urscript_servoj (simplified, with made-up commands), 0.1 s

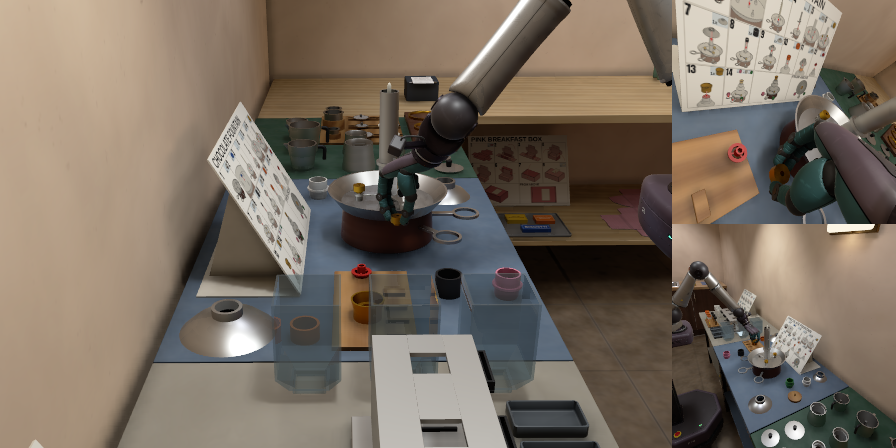R joints 32 39 22 108 -88 33 112, 542 -181 133, 0 1 -100, 61 -79 0, 18, tips 15 30 124, 24 62 125, 6 63 126, -10 43 56, -22 41 51. Torso joints 689. Base. Camera 657 1063 642, 0 -92 -39, -100 1 -1
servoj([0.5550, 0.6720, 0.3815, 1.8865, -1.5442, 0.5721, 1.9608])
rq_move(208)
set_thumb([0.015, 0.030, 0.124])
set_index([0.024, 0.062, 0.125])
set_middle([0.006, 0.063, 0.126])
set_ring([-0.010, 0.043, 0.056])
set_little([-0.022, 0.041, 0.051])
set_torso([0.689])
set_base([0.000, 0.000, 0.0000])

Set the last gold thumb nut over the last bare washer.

servoj([0.5552, 0.6705, 0.3680, 1.8108, -1.3161, 0.7542, 1.9830])
rq_move(248)
set_thumb([0.016, 0.046, 0.119])
set_index([0.022, 0.054, 0.122])
set_middle([0.006, 0.055, 0.122])
set_ring([-0.010, 0.042, 0.056])
set_little([-0.021, 0.041, 0.052])
